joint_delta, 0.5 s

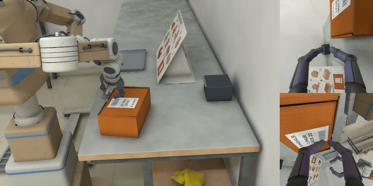R joints 98 26 -111 98 -42 20 9, 379 -59 135, -12 54 -83, -91 28 32, 5, tips 0 -11 146, 0 10 147. L joints 51 53 -105 135 41 -41 46, 406 125 174, 78 -53 -33, -33 9 -94, 15, tips 0 16 146, 0 -16 146. Torso joints 517. Base. Camera 500 -1100 726, -1 87 -49, 100 -4 -8

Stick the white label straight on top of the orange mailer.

R517512506503487520499499t500501500i500500500 L500500500500500500500499t500500500i500500500 B500500500
